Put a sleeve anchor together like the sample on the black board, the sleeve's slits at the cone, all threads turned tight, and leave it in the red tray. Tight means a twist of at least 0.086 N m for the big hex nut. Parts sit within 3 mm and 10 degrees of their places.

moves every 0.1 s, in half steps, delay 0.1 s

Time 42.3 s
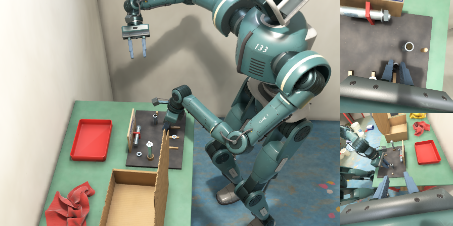C547 R464794604508566425400503491040e521772687 L491851561467594509525500597019e559807500

L500496500
L500484500
L497464492500494500500
L493444479500486500500
L489432462500478500500
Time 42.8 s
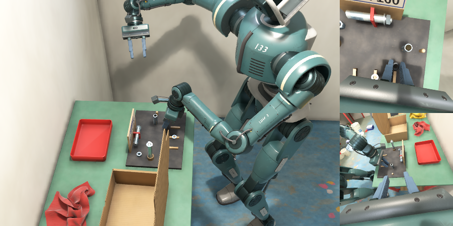C547 R464794604508566425400503491040e521772687 L491846560467594508522500598019e558806499

L485430444500470500500e484470472
L482436430500466500500e484462461
L479444421497464499500e486454454
L479450416497464499500e488452453
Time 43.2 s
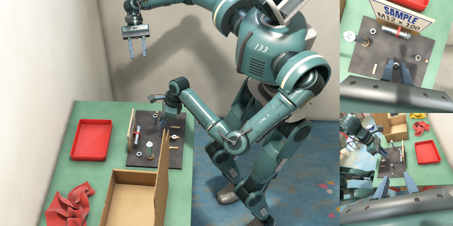C547 R464794604508566425400503491040e521772687 L487831547466594500499500600019e555800493

L478456412500464500500
L477464415500466500500
L477472421500468500500e498468469
L479480440500476500500e496466472
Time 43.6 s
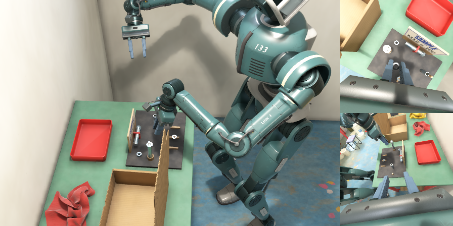C547 R464794604508566425400503491040e521772687 L483823529468594491473500596019e554792484

L484490461500484500500e497478484
L491498480498492501500
L495500491498496501500
hold
